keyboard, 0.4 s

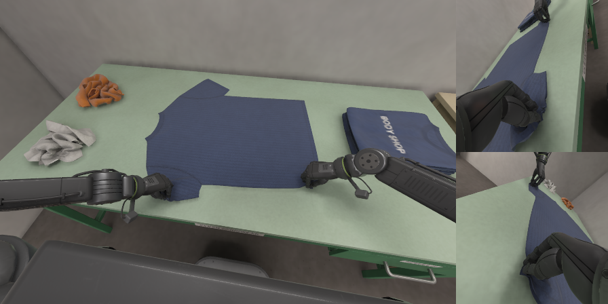R 277 566 269, 0 100 0, -95 0 32, 0, tips 13 32 105, 19 42 105, 3 44 105, -11 38 102, -24 40 92. L -204 566 230, 0 100 0, -75 0 -66, 0, tips 12 -32 105, 18 -44 106, 4 -45 106, -11 -39 102, -23 -39 92. Base. Head 9 54. Camera 1380, 0 81 58, 100 0 0

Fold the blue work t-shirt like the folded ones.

R> a1 r6 s5 L> r12 w1
